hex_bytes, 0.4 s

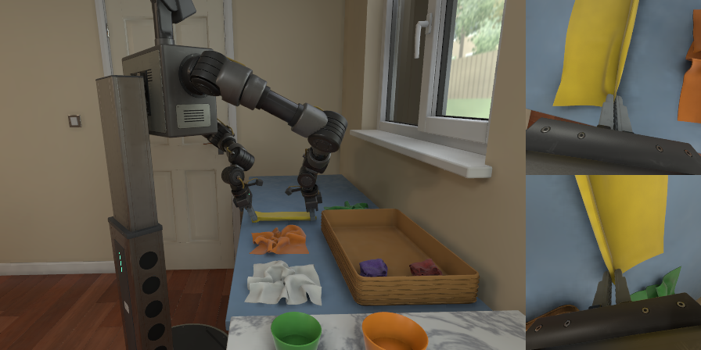R 199 475 1277, 15 93 34, 3 -34 94, 8. L -47 473 1281, 38 91 19, -1 21 -98, 3. Base. Camera 1299, 0 22 98, 100 2 0

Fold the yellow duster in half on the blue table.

8007D77F98008008009738098247ED7FB7FA8019C2800800800
